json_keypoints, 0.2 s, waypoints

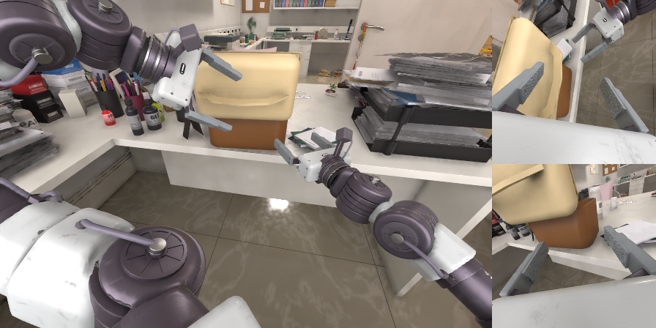R 484 399 102, 25 97 0, 97 -25 0, 104. L 307 443 232, 83 -11 -54, -53 -46 -72, 104. Camera 101 76 371, 45 67 -58, 83 -56 0
{"right": {"points": [453.9, 282.5, 102.3, 423.6, 414.2, 102.0, 543.7, 383.4, 101.8]}, "left": {"points": [206.7, 457.1, 296.6, 274.3, 415.0, 187.6, 339.3, 471.9, 276.2]}}

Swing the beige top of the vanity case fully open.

{"done": true}
